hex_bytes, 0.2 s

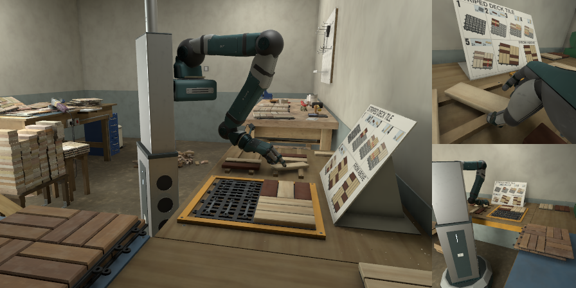R 236 332 1138, 67 74 6, 36 -26 -90, 36, tips 15 11 125, 15 81 126, 6 43 74. Base. Camera 366, 0 22 98, 100 0 0

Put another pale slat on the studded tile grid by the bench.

86C8327C58287FB843A32800800800800800800800800800800800800
